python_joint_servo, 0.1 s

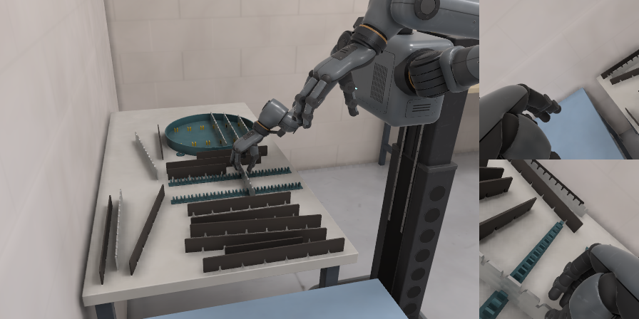R joints 10 41 -46 122 4 -75 59, 490 -127 66, 0 0 -100, 100 2 0, 11, tips 17 33 123, 25 60 125, 6 61 124, -13 40 66. L joints 69 126 -57 106 -68 64 -171, 469 415 454, 1 1 -100, -100 -9 -1, 96, tips 17 13 122, 29 -106 123, 6 -107 125, -18 -107 121. Torso joints 752. Base. Camera 812 1111 725, -21 -87 -44, -97 24 0
right.servo_j([0.180, 0.709, -0.803, 2.121, 0.065, -1.307, 1.027])
right.gripper.move(0.011)
right.move_thumb(0.017, 0.033, 0.123)
right.move_index(0.025, 0.060, 0.125)
right.move_middle(0.006, 0.061, 0.124)
right.move_ring(-0.013, 0.040, 0.066)
left.servo_j([1.208, 2.195, -0.991, 1.850, -1.195, 1.110, -2.978])
left.gripper.move(0.096)
left.move_thumb(0.017, 0.013, 0.122)
left.move_index(0.029, -0.106, 0.123)
left.move_middle(0.006, -0.107, 0.125)
left.move_ring(-0.018, -0.107, 0.121)
torso.move(0.752)
base.move(0.000, 0.000, 0.000)

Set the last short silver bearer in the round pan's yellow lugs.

right.servo_j([0.173, 0.703, -0.811, 2.099, 0.050, -1.284, 1.032])
right.move_thumb(0.017, 0.033, 0.124)
right.move_index(0.024, 0.060, 0.125)
right.move_middle(0.006, 0.060, 0.124)
